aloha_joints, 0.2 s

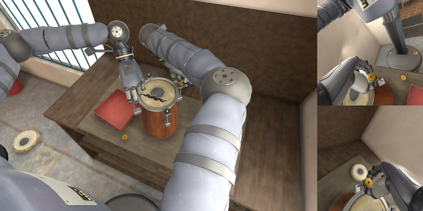R joints 97 3 -103 64 75 -109 133, 612 -64 295, 0 0 -100, 24 -97 0, 26, tips 15 26 125, 23 67 125, 6 67 126, -10 41 65, -22 39 59. L joints 92 32 -93 88 129 -82 -84, 466 78 295, 1 0 -100, 72 70 0, 26, tips 15 -26 124, 24 -67 126, 6 -67 125, -10 -40 66, -21 -39 60. Torso joints 750. Base. Camera 143 -209 789, 53 29 -80, 43 -90 -4
[1.612, 0.566, -1.631, 1.538, 2.246, -1.433, -1.460, 0.27, 0.015, -0.026, 0.124, 0.024, -0.067, 0.126, 0.006, -0.067, 0.125, -0.010, -0.040, 0.066, -0.021, -0.039, 0.060, 1.696, 0.046, -1.790, 1.109, 1.316, -1.895, 2.314, 0.27, 0.015, 0.026, 0.125, 0.023, 0.067, 0.125, 0.006, 0.067, 0.126, -0.010, 0.041, 0.065, -0.022, 0.039, 0.059, 0.750, 0.000, 0.000, 0.000]

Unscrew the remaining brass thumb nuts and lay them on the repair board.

[1.612, 0.568, -1.630, 1.540, 2.246, -1.432, -1.458, 0.24, 0.015, -0.028, 0.124, 0.024, -0.065, 0.126, 0.007, -0.065, 0.125, -0.010, -0.040, 0.066, -0.021, -0.039, 0.060, 1.696, 0.048, -1.790, 1.112, 1.315, -1.895, 2.313, 0.24, 0.015, 0.029, 0.125, 0.023, 0.065, 0.125, 0.007, 0.065, 0.126, -0.010, 0.041, 0.066, -0.021, 0.039, 0.060, 0.750, 0.000, 0.000, 0.000]
